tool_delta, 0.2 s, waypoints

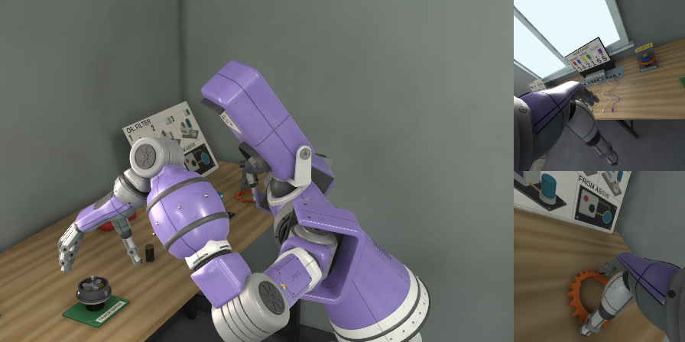R -16 916 2144, -1 100 1, -34 -1 94, 96, tips 15 -13 123, 24 106 124, 6 106 125, -10 41 66. L -264 553 990, 0 100 0, 100 0 7, 96, tips 15 12 123, 21 -106 124, 4 -106 125, -13 -107 122. Base. Camera 933, 0 36 93, 100 -1 0

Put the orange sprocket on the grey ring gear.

R499500505500500500500t500500501i500500500m500500500r500500500 L500500500 B500500500
